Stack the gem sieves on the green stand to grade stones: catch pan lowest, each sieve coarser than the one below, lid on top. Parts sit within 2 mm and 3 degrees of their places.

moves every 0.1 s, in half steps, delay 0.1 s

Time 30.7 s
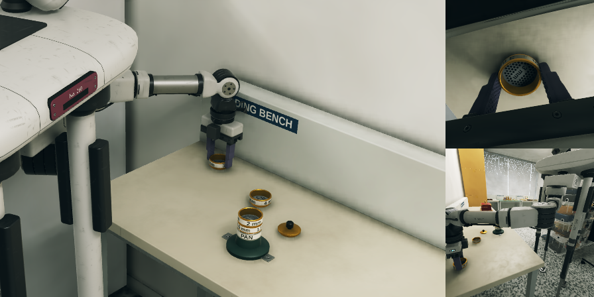C527 R509742701500600500576500435055e427679665

R508446457500494500500
R511442432499494502500
R515446416500492500500
R516456408500492500500
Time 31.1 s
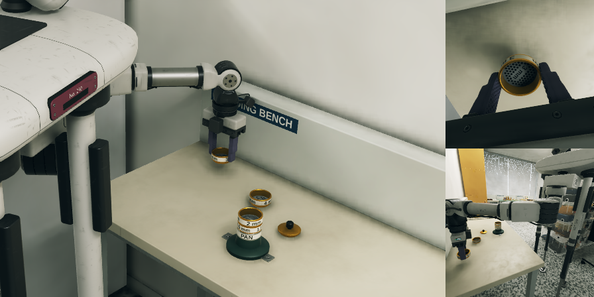C527 R511733692500600500579500439055e424674665

R516462403499492502500
R517466401497490501500
R518470400498490499500
R518476400500490500500
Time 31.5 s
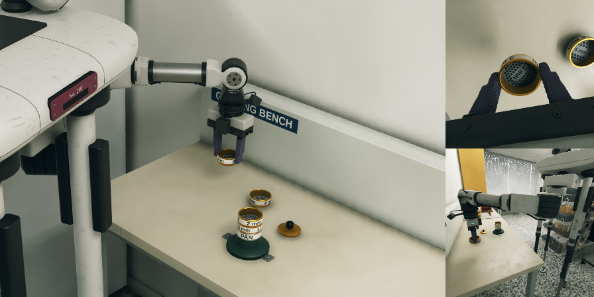C527 R514724672500600500583500444055e424669665

R519478398500490500500e528494498
R519478398498490499500
R519482398498490499500
R518484400499490502500
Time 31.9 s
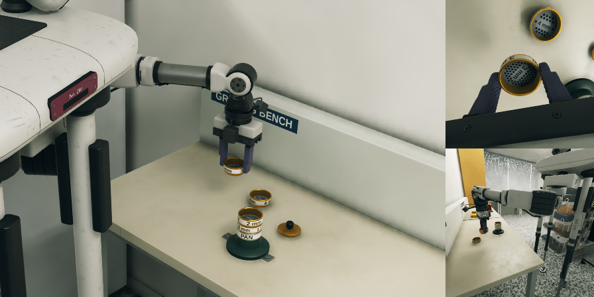C527 R518719650500600500587500451055e429667665

R519486398499490502500
R519488398500490500500
R517492397500490500500
R516496399498490499500
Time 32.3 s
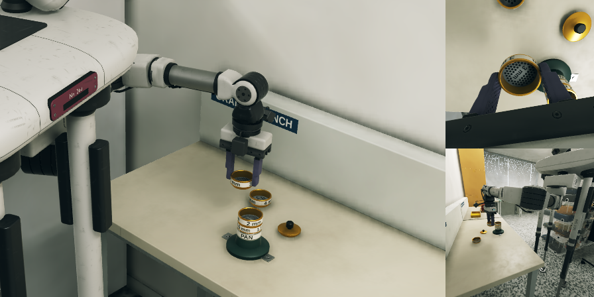C527 R522716628500600501590500457055e439664663

R516500408498492499500
R514506422500494500500
R509512444500494500500
R506514470500494500500
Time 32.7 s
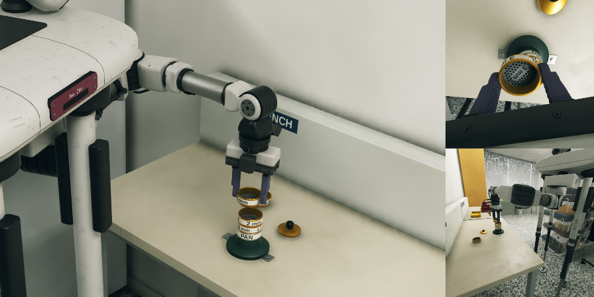C527 R526716608500600500593500463055e452663660

R502510487
hold
hold
hold
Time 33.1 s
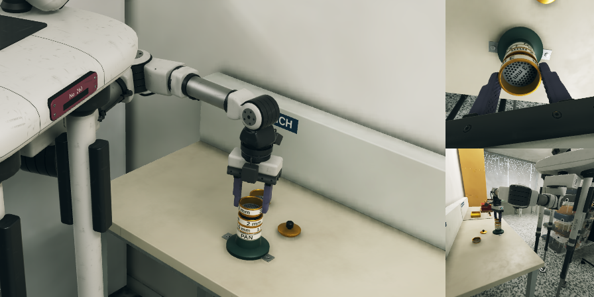C527 R526718604500600500594500465055e455663659

R502502501
R502506501
R500508500
R500508500
R500510500
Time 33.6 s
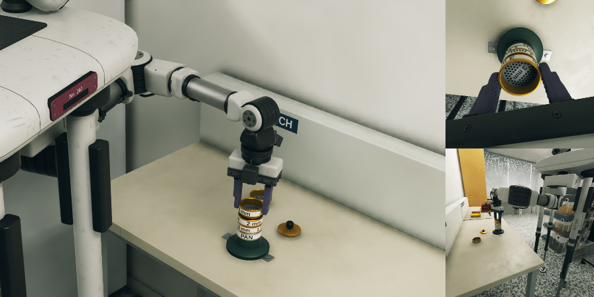C527 R526720604500600500594500465055e455664659

R500512500
hold
R500502500
hold
hold
R500502500500500500518
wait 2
